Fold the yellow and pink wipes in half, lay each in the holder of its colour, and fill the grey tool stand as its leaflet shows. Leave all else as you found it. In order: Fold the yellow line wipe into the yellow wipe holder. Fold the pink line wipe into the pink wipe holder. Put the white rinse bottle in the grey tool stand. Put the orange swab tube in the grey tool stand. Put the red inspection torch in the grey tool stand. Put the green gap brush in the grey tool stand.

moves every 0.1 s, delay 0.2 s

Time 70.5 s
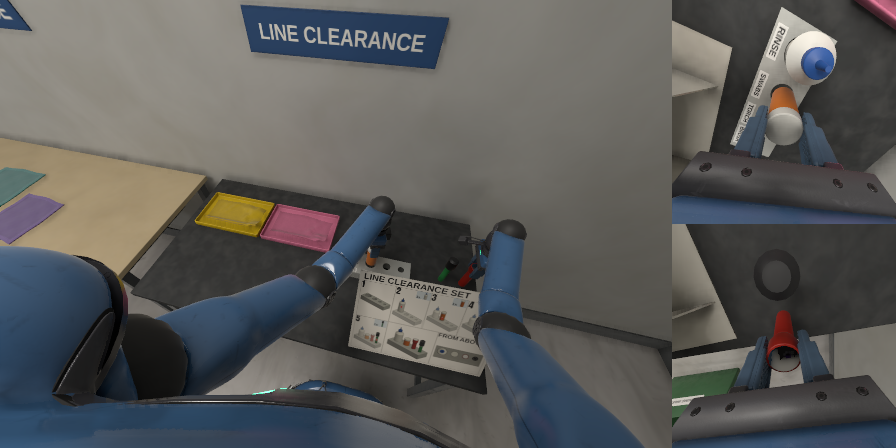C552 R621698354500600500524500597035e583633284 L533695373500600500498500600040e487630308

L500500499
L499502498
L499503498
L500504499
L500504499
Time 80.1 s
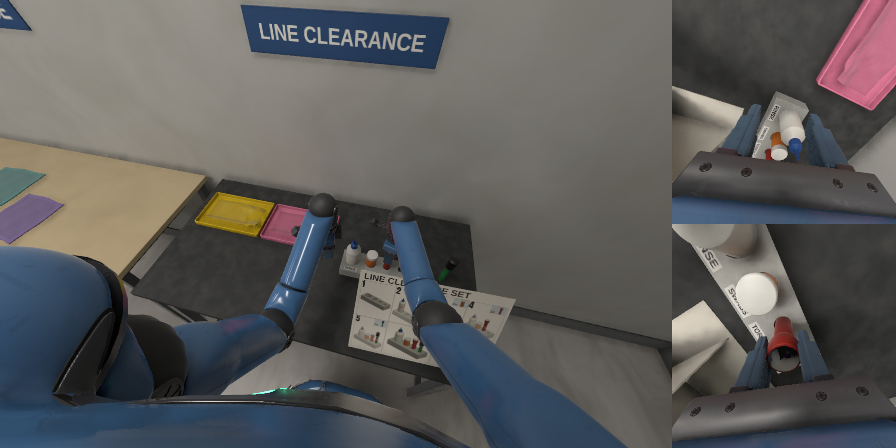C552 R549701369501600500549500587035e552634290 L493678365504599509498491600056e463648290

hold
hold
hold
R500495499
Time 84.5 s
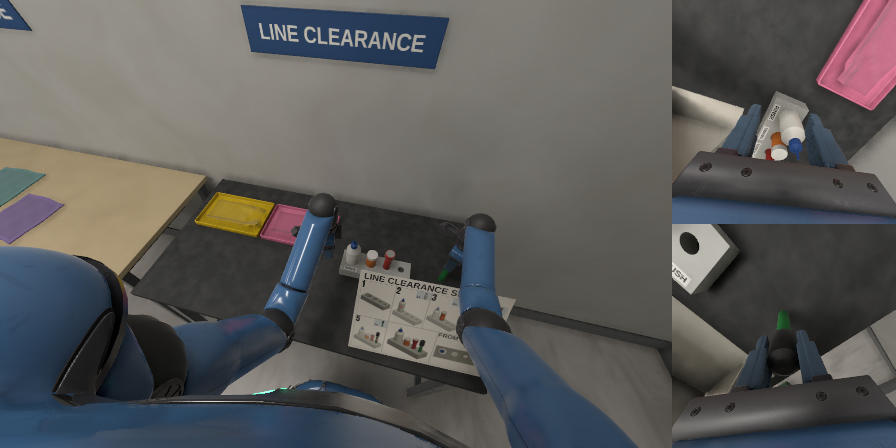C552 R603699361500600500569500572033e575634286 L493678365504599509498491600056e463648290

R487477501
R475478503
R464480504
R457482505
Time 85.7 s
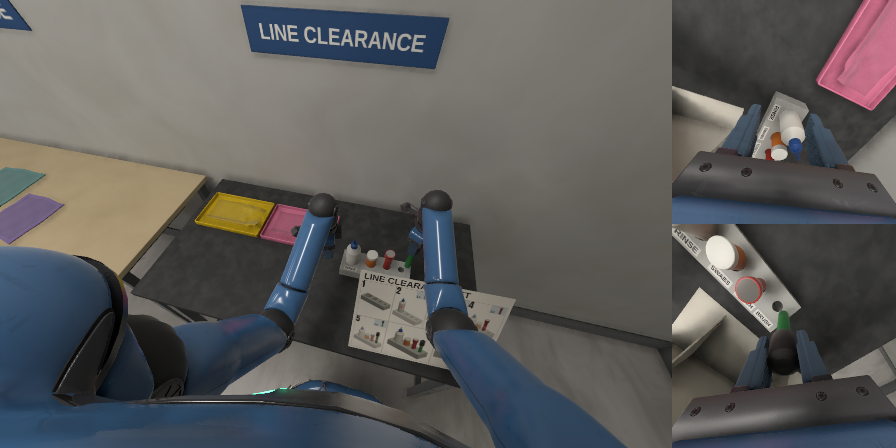C552 R564681366500600500570500572033e559636287 L493678365504599509498491600056e464648290

R501509500500500500500
hold
hold
hold
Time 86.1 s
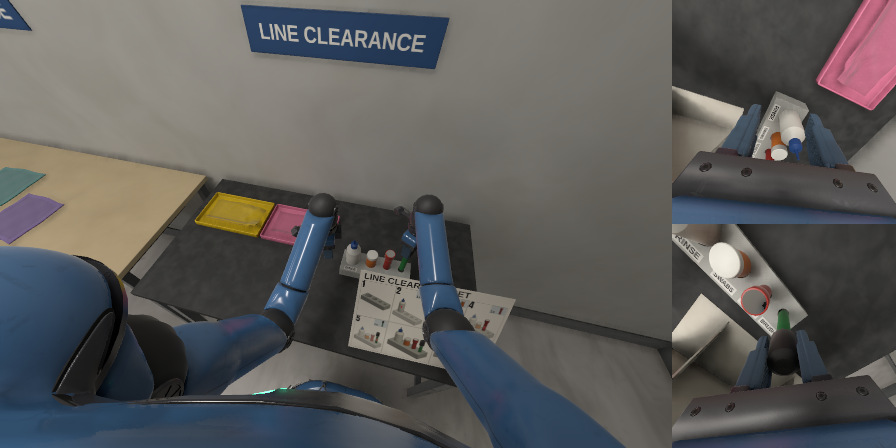C552 R563686366500600500570500571033e558637287 L493678365504599509498491600056e463648290

hold
hold
R499499499
hold
hold
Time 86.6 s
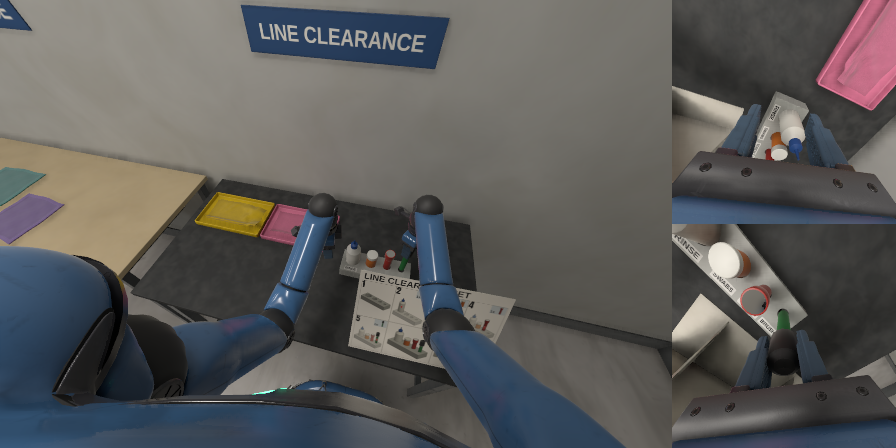C552 R563686366500600500570500572033e558637286 L493678365504599509498491600056e463648290

hold
R500500500
R500502500
R500503499
R500504499
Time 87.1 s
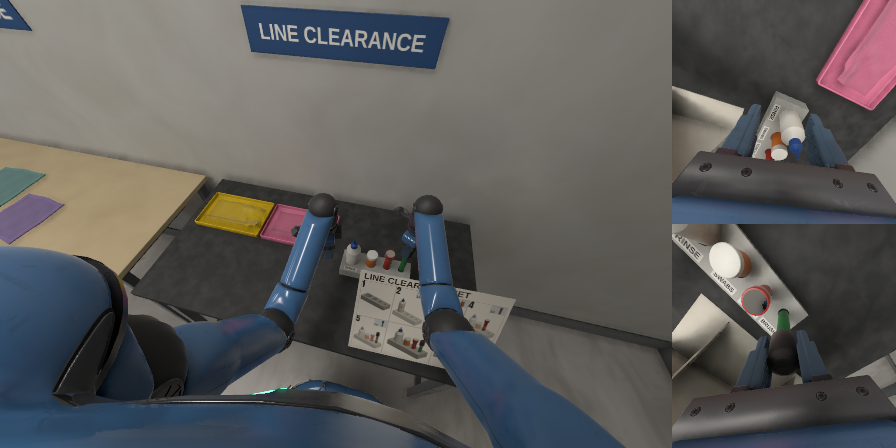C552 R562686366500600500570500572033e558637286 L493678365504599509498491600056e463648290

R500505500
R500505500
R500505500
R500505500
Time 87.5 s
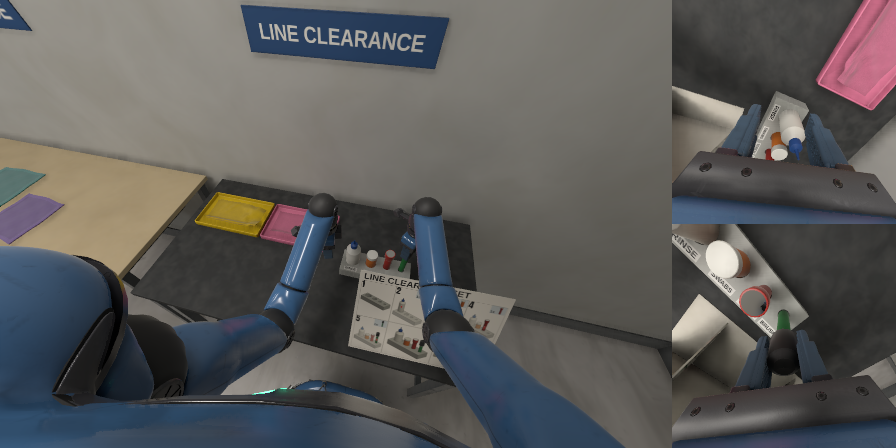C552 R562688366500600500570500572033e558637286 L493678365504599509498491600056e463648290

R500505500
R500505499
R500505499
R500504500
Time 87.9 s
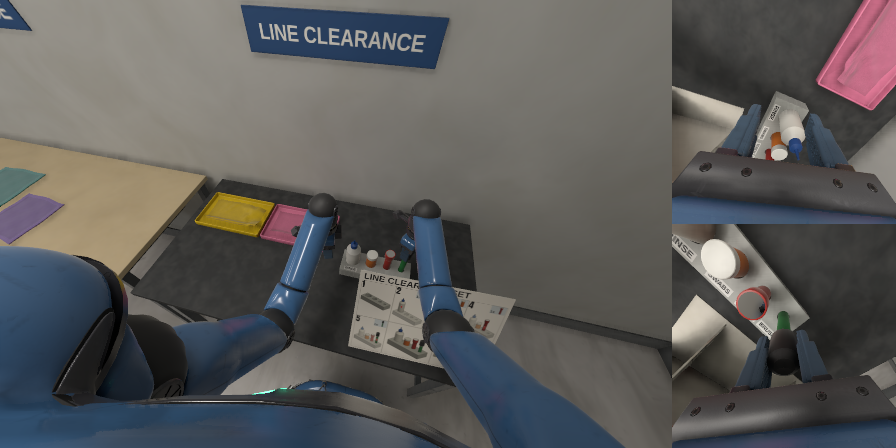C552 R562691366500600500570500572033e558637286 L493678365504599509498491600056e463648290

R500504500
R500505500
R500505499
R500505499
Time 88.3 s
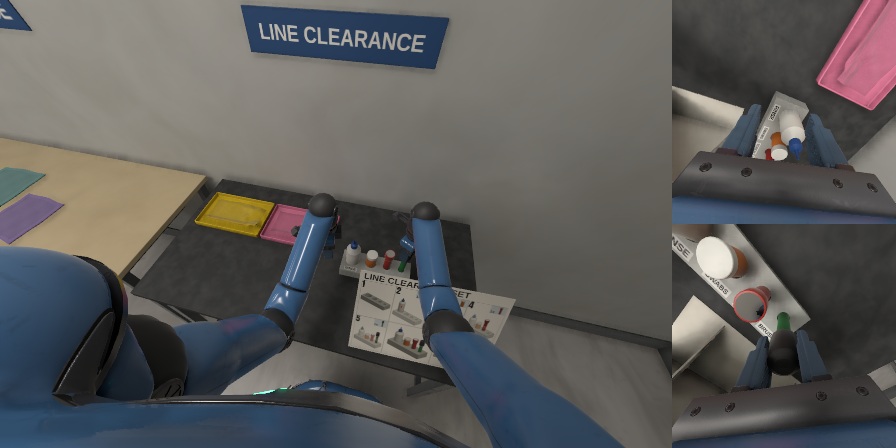C552 R563693366500600500570500572033e558637286 L493678365504599509498491600056e463648290

R500505500
R500505500
R500504500
R500505499
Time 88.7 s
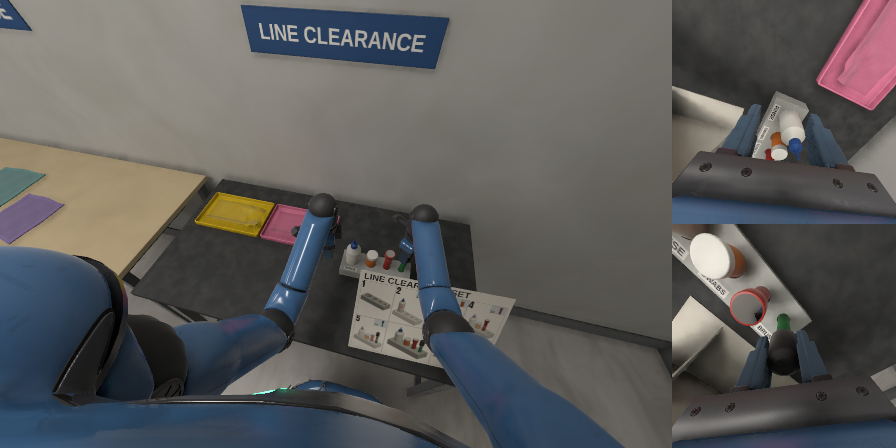C552 R563696366500600500570500572033e558637286 L493678365504599509498491600056e463648290

R500505500
R500504500
hold
hold
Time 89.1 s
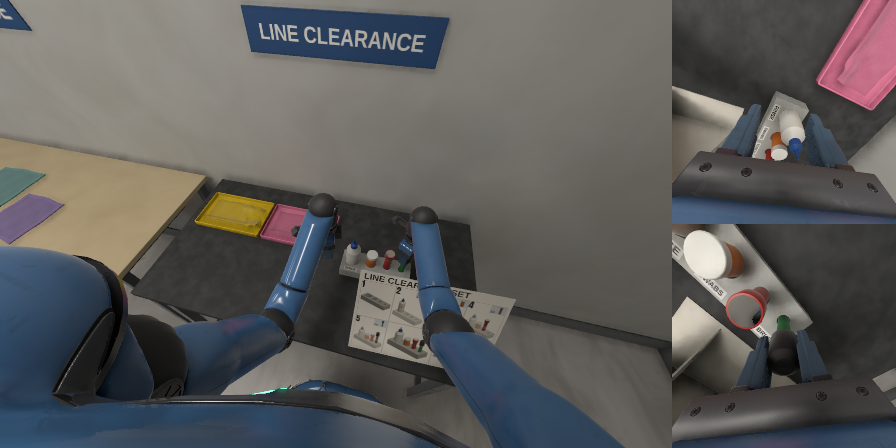C551 R563698366500600500570500572033e558637286 L493678365504599509498491600056e464648290

hold
R500502500500500500515
hold
hold
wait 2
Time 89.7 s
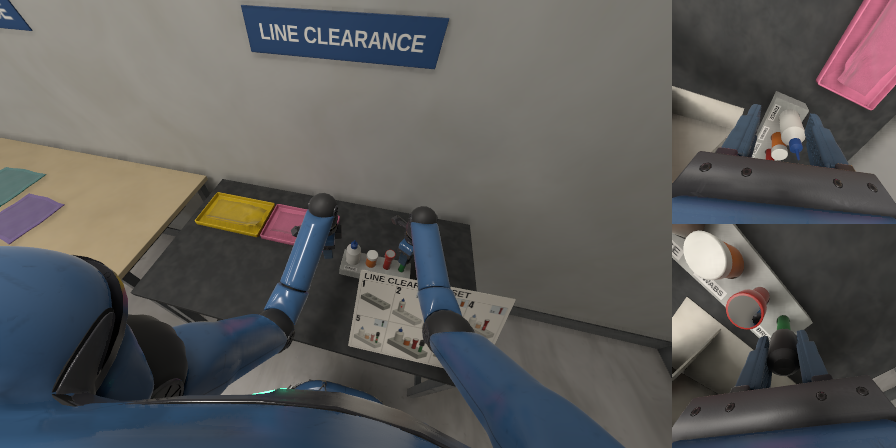C551 R563698366500600500570500572044e558637286 L493678365504599509498491600056e464648290

hold
R500493499
R500482499
R500472500
